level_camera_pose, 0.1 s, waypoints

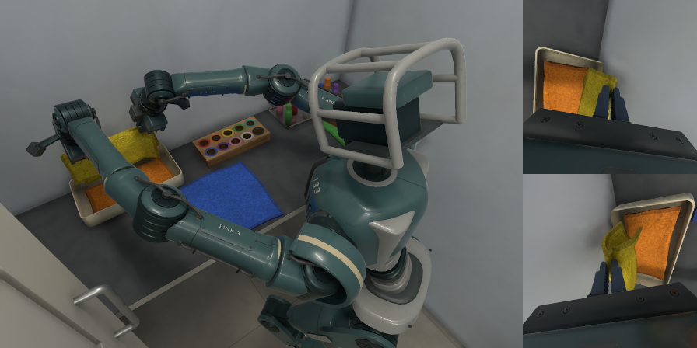R -347 591 714, -50 81 31, 45 55 -71, 6. L -506 592 609, -51 81 30, -45 -55 71, 6. Base. Camera 781, -1 75 67, 100 2 0
R413648428450581531545555429006 L374648402449581530455445571006 B500500500

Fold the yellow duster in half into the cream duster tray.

R412652432447577535542560433007 L372652405446576535457439567007 B500500499
